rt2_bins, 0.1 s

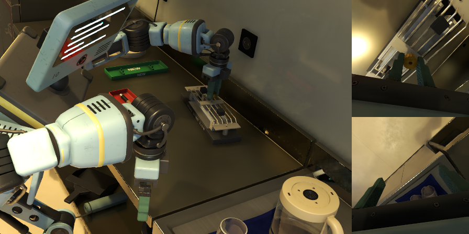R 424 -338 211, 0 0 -100, 0 100 0, 110. L 647 351 106, 0 0 -100, 68 73 0, 25. Base. Camera 415 -1079 881, 6 85 -53, 99 -1 11

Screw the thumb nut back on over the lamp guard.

0 128 128 128 128 128 128 0 128 128 125 128 128 128 211 128 128 128
